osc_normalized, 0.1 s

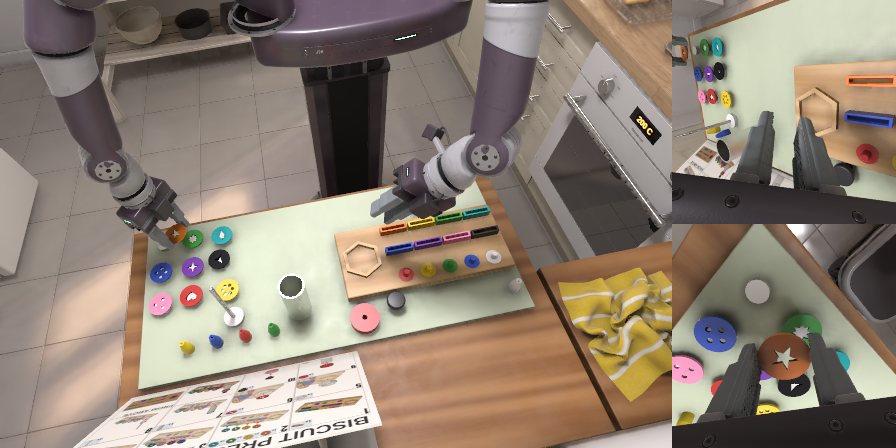R 332 -460 77, 6 11 -99, -82 57 1, 45. L 443 -45 172, -19 -61 -77, 23 73 -64, 22. Base. Camera 824 -169 776, -53 5 -85, 19 98 -6

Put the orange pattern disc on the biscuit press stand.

[0.045, 0.166, 0.034, 0.083, -0.048, 0.033, 0.11, 0.000, 0.002, 0.000, 0.000, 0.000, 0.000, 0.54, 0.000, 0.000, 0.000]
